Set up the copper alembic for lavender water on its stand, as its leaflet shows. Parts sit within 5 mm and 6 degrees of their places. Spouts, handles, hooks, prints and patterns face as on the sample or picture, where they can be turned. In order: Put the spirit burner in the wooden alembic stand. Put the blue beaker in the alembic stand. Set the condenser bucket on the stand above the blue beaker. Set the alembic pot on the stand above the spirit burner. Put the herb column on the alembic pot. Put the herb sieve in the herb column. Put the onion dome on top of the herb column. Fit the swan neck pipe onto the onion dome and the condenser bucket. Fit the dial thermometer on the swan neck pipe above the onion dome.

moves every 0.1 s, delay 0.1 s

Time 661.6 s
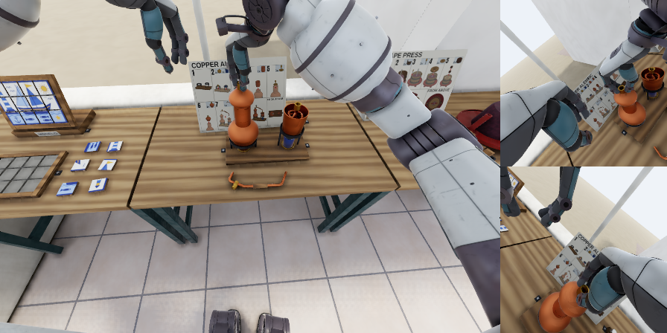C554 R491572384500600500459500591013t521541653i533575654m509576654e595568316 L450548371500600500472500404029t521467653i534417655m509417655e347531292 E505555

hold
R500500500
hold
hold
hold
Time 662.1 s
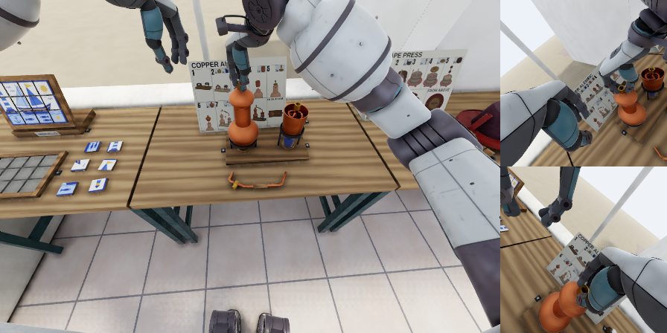C554 R491572384500600500459500591013t521541653i533575654m509576654e595567316 L450548371500600500472500404029t521467653i534417655m509417655e347531292 E505555

Rt501514496i499492498m500494498
Rt500505499i500497499m500498499
Rt500499500i500501500m500501500
hold
Rm500501500
